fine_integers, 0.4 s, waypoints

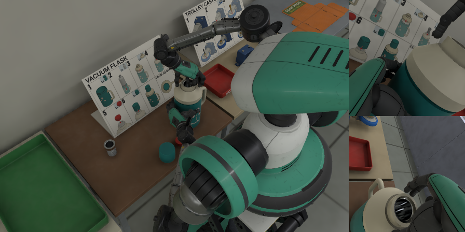R 459 -119 239, -1 1 -100, -60 -80 0, 74, tips 15 2 124, 23 91 126, 7 91 126, -10 40 66, -21 39 59. L 452 -97 120, 34 -87 -36, -93 -36 -1, 96, tips 15 14 122, 21 -109 123, 4 -108 125, -12 -104 122, -28 -100 104. Base. Camera -174 486 1130, 48 -40 -78, -65 -76 -2
45928,-11890,23876,-29733,9966,138,7387,1510,200,12437,2343,9088,12571,668,9086,12567,-986,3994,6599,-2143,3860,5921,45174,-9686,12013,17814,-12339,12321,9600,1521,1400,12215,2142,-10934,12278,425,-10763,12506,-1201,-10377,12168,-2823,-10029,10450,0,0,0

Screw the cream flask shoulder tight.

46099,-12116,23998,-31212,-3459,56,7359,1519,176,12436,2355,9083,12571,668,9104,12569,-986,3983,6639,-2120,3860,5922,45165,-9728,11996,17809,-12371,12307,9207,1312,-1407,12616,2110,-9209,12780,403,-9706,12644,-1182,-9757,12287,-2824,-10055,10487,8,8,-3
